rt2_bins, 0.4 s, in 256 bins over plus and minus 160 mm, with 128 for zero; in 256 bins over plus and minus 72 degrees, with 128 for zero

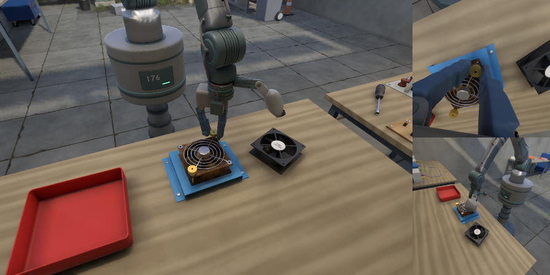R 613 72 81, 0 -1 -100, 60 80 0, 22. Camera 1027 -149 503, -67 30 -68, 40 92 1

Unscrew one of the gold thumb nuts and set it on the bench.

0 121 129 128 128 128 218 255
